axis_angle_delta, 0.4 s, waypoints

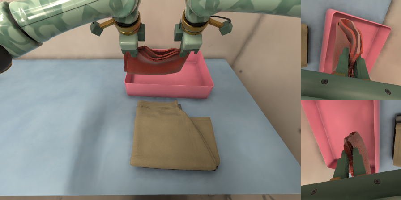R 609 -119 249, 46 -2 -89, -89 -1 -46, 9. L 609 59 249, 47 0 -88, 88 -1 47, 11. Base. Head 0 50. Camera 178 0 486, 64 0 -77, 0 -100 0

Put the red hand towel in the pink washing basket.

right position: 0.0 0.0 0.0; rotation: -0.12 -0.99 0.04 0.3; gripper: 0.5
left position: 0.0 0.0 0.0; rotation: 0.01 -1.00 -0.02 0.3; gripper: 0.6
base: 2.5 -2.8 0.0
